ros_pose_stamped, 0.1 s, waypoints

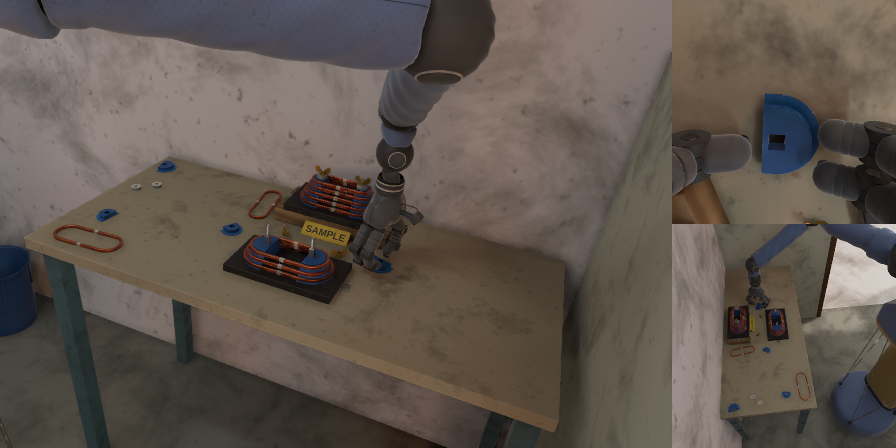R 583 -791 17, 0 0 -100, -79 61 0, 40, tips 0 -32 159, 15 31 160, -15 31 160. Base. Camera -435 -689 702, 86 0 -51, 5 -99 9
pose: {position: {x: 0.5830, y: -0.7911, z: 0.0168}, orientation: {x: -0.443, y: 0.897, z: -0.001, w: 0.001}}
gripper: {position: 0.0405}
thumb: {thumb_x: 0.0000, thumb_y: -0.0324, thumb_z: 0.1587}
index: {index_x: 0.0152, index_y: 0.0306, index_z: 0.1599}
middle: {middle_x: -0.0152, middle_y: 0.0305, middle_z: 0.1599}
base: {forward: 0.0000, left: 0.0000, turn_left: 0.000}

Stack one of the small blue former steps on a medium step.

pose: {position: {x: 0.5822, y: -0.7913, z: 0.0067}, orientation: {x: -0.447, y: 0.895, z: -0.003, w: 0.002}}
gripper: {position: 0.0407}
thumb: {thumb_x: 0.0000, thumb_y: -0.0329, thumb_z: 0.1595}
index: {index_x: 0.0152, index_y: 0.0307, index_z: 0.1598}
middle: {middle_x: -0.0152, middle_y: 0.0306, middle_z: 0.1598}
